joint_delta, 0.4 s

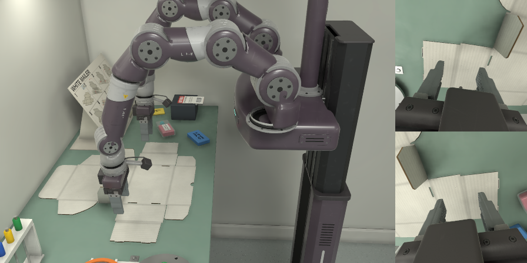R joints 4 57 16 88 22 20 -24, 476 -187 933, 0 13 -99, -1 -99 -13, 60. L joints 6 53 25 81 19 23 -24, 478 208 933, 0 -13 -99, 0 -99 13, 60. Torso joints 879. Base. Camera 178 1079 1650, 7 -87 -48, -100 -7 -2

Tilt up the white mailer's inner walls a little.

R569487543543467424456499 L571486540543455426467499 B500500500
